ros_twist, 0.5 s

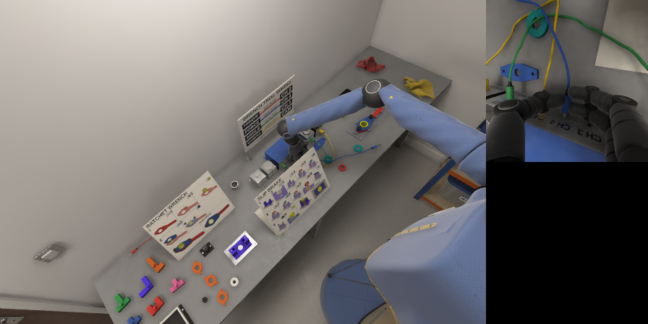R 840 -50 841, 1 -31 -95, -29 91 -30, 3, tips 0 -14 158, 15 10 159, -15 13 160. Base. Camera 139 513 2245, 51 -14 -85, -47 -87 -14

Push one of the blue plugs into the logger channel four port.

twist: {linear: {x: 0.029, y: 0.007, z: 0.001}, angular: {x: 0.05, y: -0.22, z: 0.06}}
gripper: {position: 0.000}
thumb: {thumb_x: 0.000, thumb_y: 0.000, thumb_z: 0.000}
index: {index_x: 0.000, index_y: 0.000, index_z: 0.000}
middle: {middle_x: 0.000, middle_y: 0.000, middle_z: 0.000}
cmd_vel: {linear: {x: 0.000, y: 0.000}, angular: {z: 0.000}}
